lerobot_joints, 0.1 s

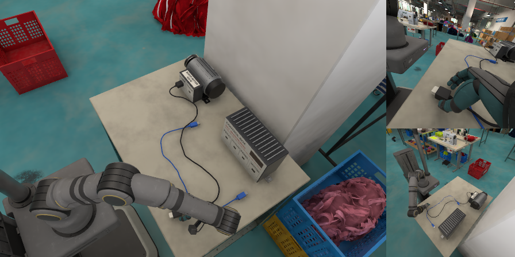R joints 35 48 -9 75 -153 -101 67, 357 -197 22, -50 15 -85, 28 96 0, 37, tips 12 15 104, 17 65 105, 4 65 105. Torso joints 495. Base. Camera 230 -408 925, 33 43 -84, 82 -57 3
{"j1.pos": 35.5, "j2.pos": 48.4, "j3.pos": -9.2, "j4.pos": 74.7, "j5.pos": -153.0, "j6.pos": -101.0, "j7.pos": 67.1, "grip.pos": 46, "thumb_x.pos": 12.3, "thumb_y.pos": 15.2, "thumb_z.pos": 104.1, "index_x.pos": 17.3, "index_y.pos": 65.1, "index_z.pos": 105.2, "middle_x.pos": 3.5, "middle_y.pos": 64.9, "middle_z.pos": 104.9, "t1.pos": 494.9, "forward.pos": 0.0, "left.pos": 0.0, "turn_left.pos": 0.0}

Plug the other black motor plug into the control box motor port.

{"j1.pos": 35.3, "j2.pos": 47.7, "j3.pos": -9.4, "j4.pos": 77.0, "j5.pos": -153.4, "j6.pos": -99.1, "j7.pos": 65.7, "grip.pos": 49, "thumb_x.pos": 12.2, "thumb_y.pos": 13.4, "thumb_z.pos": 104.2, "index_x.pos": 17.3, "index_y.pos": 65.9, "index_z.pos": 105.1, "middle_x.pos": 3.5, "middle_y.pos": 65.0, "middle_z.pos": 104.9, "t1.pos": 494.9, "forward.pos": 0.0, "left.pos": 0.0, "turn_left.pos": 0.0}
